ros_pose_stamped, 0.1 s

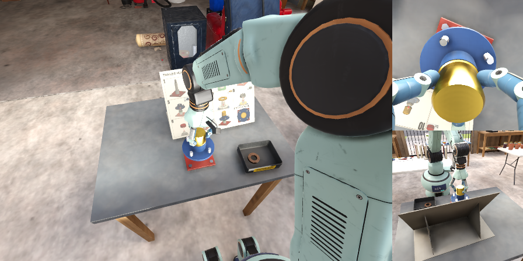R 435 94 143, 1 0 -100, 14 99 0, 48, tips 0 -32 145, 28 17 146, -27 17 146. Base. Camera 49 193 650, 62 -15 -77, -23 -97 0
pose: {position: {x: 0.4346, y: 0.0937, z: 0.1432}, orientation: {x: 0.071, y: 0.997, z: 0.001, w: 0.003}}
gripper: {position: 0.0478}
thumb: {thumb_x: 0.0000, thumb_y: -0.0316, thumb_z: 0.1455}
index: {index_x: 0.0277, index_y: 0.0174, index_z: 0.1458}
middle: {middle_x: -0.0266, middle_y: 0.0166, middle_z: 0.1456}
base: {forward: 0.0000, left: 0.0000, turn_left: 0.000}

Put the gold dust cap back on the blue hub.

pose: {position: {x: 0.4344, y: 0.0932, z: 0.1435}, orientation: {x: 0.072, y: 0.997, z: 0.001, w: 0.003}}
gripper: {position: 0.0341}
thumb: {thumb_x: 0.0000, thumb_y: -0.0208, thumb_z: 0.1426}
index: {index_x: 0.0124, index_y: 0.0074, index_z: 0.1404}
middle: {middle_x: -0.0142, middle_y: 0.0086, middle_z: 0.1412}
base: {forward: -0.0001, left: -0.0001, turn_left: 0.000}
